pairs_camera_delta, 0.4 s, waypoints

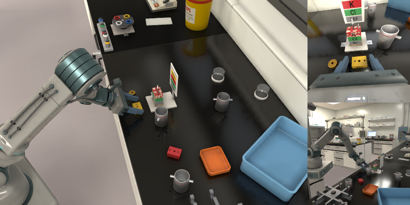R -64 11 1254, 79 20 58, 30 70 -65, 64. Camera 937, -1 -69 -72

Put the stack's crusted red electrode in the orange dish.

position x=+18 y=-56 z=-45 rotation rx=-3.5 ry=-7.6 rz=+8.3
